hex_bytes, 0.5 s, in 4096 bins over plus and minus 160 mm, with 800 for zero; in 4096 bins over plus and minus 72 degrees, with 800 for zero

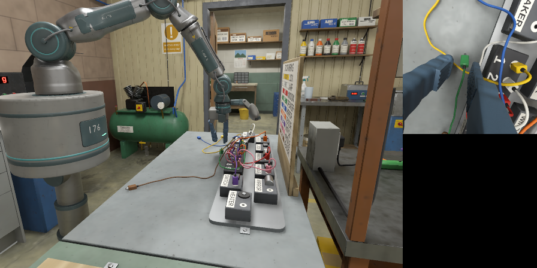R 95 301 1039, 4 99 15, 98 -1 -19, 27. Base. Camera 1237, 0 25 97, 100 2 0

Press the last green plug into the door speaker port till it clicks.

8487D89C88117AB695B2C800800800
